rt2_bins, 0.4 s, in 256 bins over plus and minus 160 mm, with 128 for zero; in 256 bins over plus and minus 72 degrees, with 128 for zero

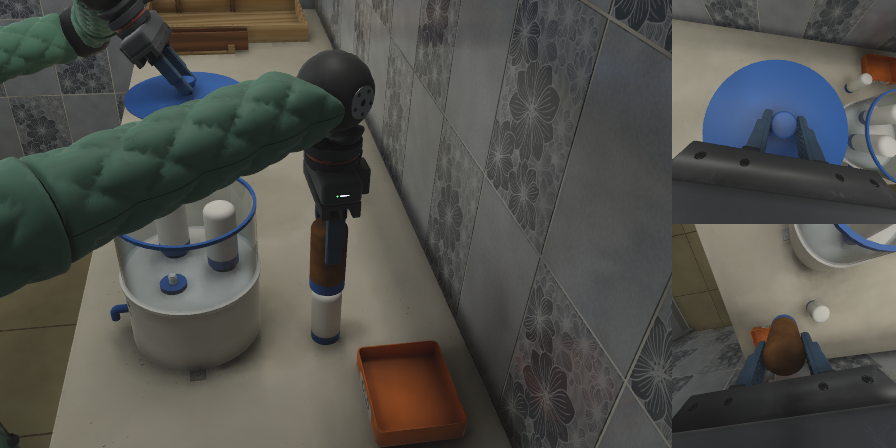R 871 -347 269, -1 0 -100, 1 100 0, 47. L 724 97 308, 57 -12 -81, -22 -98 -1, 33. Base. Camera 701 -983 769, 22 78 -58, 97 -25 3

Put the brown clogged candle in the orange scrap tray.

0 168 104 72 128 128 118 169 128 128 128 128 128 128 254 128 128 128
